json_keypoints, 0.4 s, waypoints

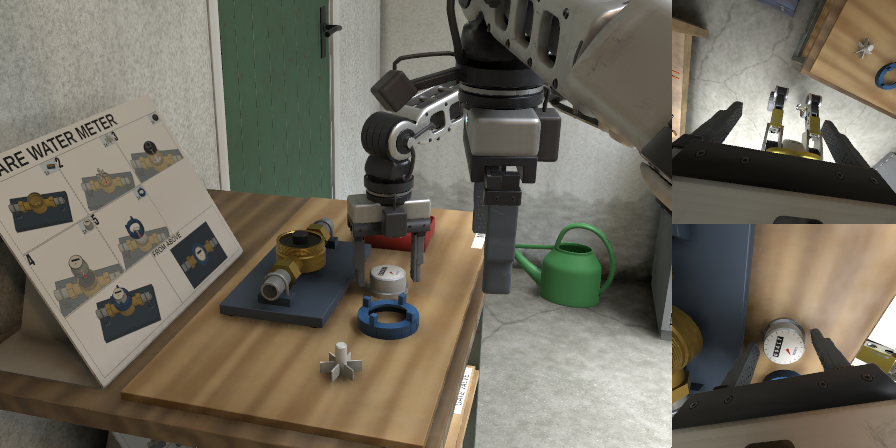R 411 -296 38, 0 0 -100, -96 -27 0, 72. L 313 136 272, 0 0 -100, 0 -100 0, 110. Base. Camera 377 730 526, 10 -92 -37, -99 -10 -1
{"right": {"points": [411.4, -295.2, 157.6, 455.5, -283.0, 37.5, 367.0, -308.0, 37.7]}, "left": {"points": [313.0, 136.0, 391.8, 312.9, 70.9, 271.9, 313.0, 200.9, 271.8]}, "base": [0.0, 0.0, 0.000]}

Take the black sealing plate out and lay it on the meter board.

{"right": {"points": [424.1, -296.9, 214.9, 450.7, -289.7, 94.9, 397.8, -304.7, 94.9]}, "left": {"points": [312.9, 136.1, 391.9, 312.9, 71.0, 271.9, 313.0, 201.0, 271.9]}, "base": [-0.2, 0.0, 0.000]}
